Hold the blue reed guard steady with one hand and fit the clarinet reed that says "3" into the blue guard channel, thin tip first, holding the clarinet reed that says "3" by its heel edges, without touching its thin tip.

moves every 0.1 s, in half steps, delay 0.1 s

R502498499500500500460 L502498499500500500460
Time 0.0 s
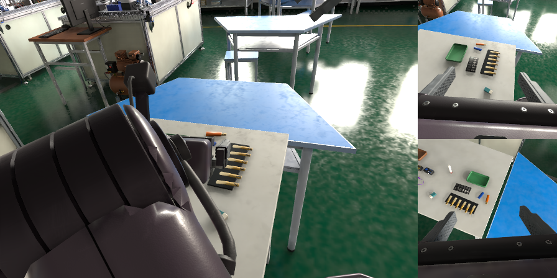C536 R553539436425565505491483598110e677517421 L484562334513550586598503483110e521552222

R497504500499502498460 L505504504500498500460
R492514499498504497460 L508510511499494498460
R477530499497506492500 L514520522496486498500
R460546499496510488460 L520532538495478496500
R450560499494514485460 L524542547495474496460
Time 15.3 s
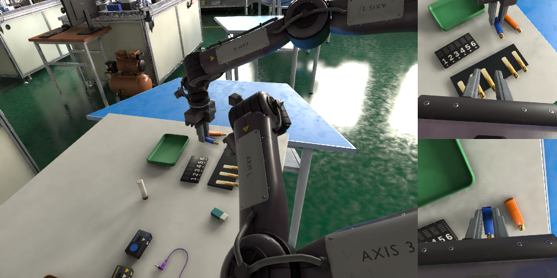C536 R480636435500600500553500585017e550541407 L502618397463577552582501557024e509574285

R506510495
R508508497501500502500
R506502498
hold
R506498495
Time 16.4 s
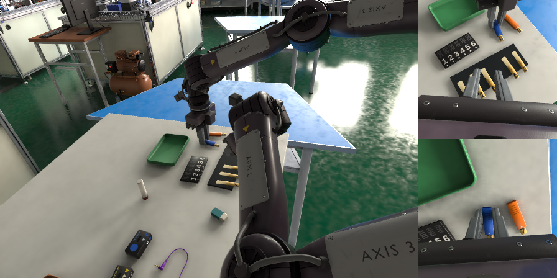C536 R481638434500600500552500585017e550541408 L502618397463577552582501557024e509574285

L503500500
hold
L502498499
R506496498500500500510
R506496498500500500508
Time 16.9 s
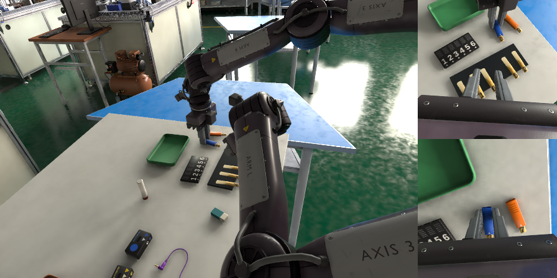C536 R481638435500600500552500585017e550540408 L502618397463577552582501557024e509574285

hold
hold
R505494496
R505486496
R508474497
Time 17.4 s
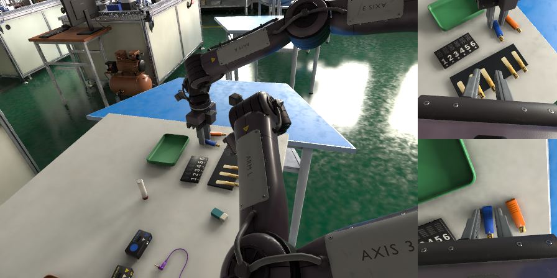C536 R481637434500600500552500585025e550540408 L502618397463577552582501557024e509574285

R509458499e500480507
R513448498e505476514
R522442496e515466531
R533440494e526460546
R540442494
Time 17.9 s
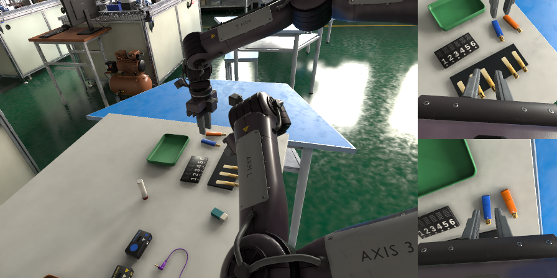C536 R484623434499600500552500585025e555529418 L502618397463577552582501557024e509574285

R539452492
R528468495
R516482496
R508492494
L500498497
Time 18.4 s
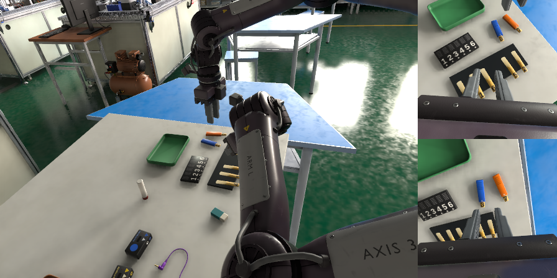C536 R490615433500600500552500585025e562522426 L502618397463577552582501557024e509574285

hold
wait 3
R502500499
hold
hold
hold
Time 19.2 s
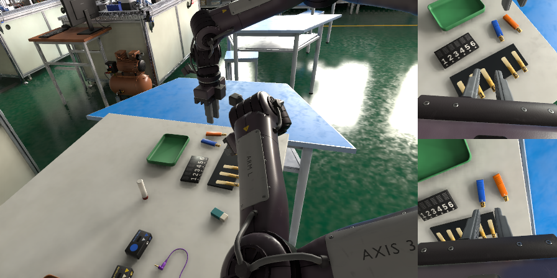C536 R490616433500600500552500585025e561522426 L502618397463577552582501557024e509574285

hold
hold
hold
hold
hold
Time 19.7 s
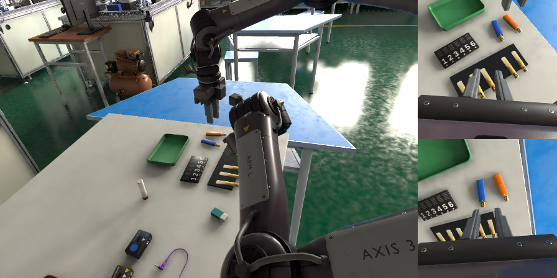C536 R490616433500600500552500585025e561522426 L503618397463577552582501557024e509574285

hold
hold
hold
hold
hold
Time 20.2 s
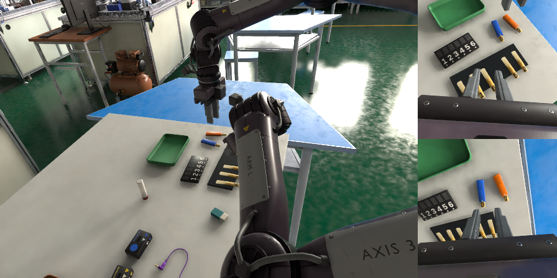C536 R490616433500600500552500585025e561522426 L503618397463577552582501557024e509574285

done
